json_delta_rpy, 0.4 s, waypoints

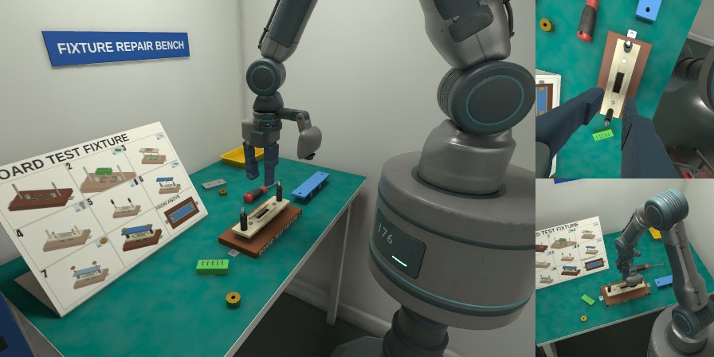R 374 -230 158, -1 -1 -100, -61 79 -1, 34. Base. Camera 589 408 483, -29 -86 -43, -95 32 0

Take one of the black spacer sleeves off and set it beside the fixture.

{"arm": {"position": {"x": 62.8, "y": 40.7, "z": -38.9}, "rotation": {"roll": 0.5, "pitch": -0.9, "yaw": 0.5}, "grip": 0.38}, "base": {"forward": -0.1, "left": -0.1, "turn_left": 0.0}}
